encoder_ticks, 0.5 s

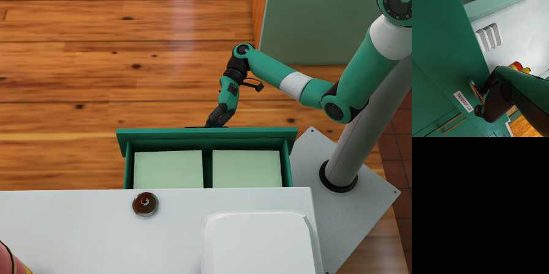R joints 90 0 79 80 -105 -131, 322 -321 50, 78 -6 -63, 55 55 63, 10, tips 20 36 153, 24 79 154, 9 53 85. Camera 905 208 1295, -38 -35 -85, -69 72 1
3073,2048,2951,2954,854,560,10,20,36,153,24,79,154,9,53,85

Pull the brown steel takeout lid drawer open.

3085,2052,2983,2965,841,603,18,21,30,153,22,87,155,9,53,91
